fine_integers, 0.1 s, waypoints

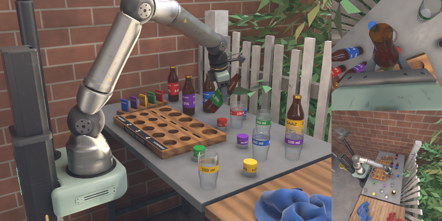R 610 23 149, 31 17 -94, -38 -88 -29, 57. Base. Camera -235 -1000 522, 47 83 -32, 86 -50 -3
60956,2348,14921,-28055,6281,-3864,5723,0,0,0

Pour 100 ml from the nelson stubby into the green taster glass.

60703,-1008,14259,-26790,6237,-1035,4791,1,-2,0
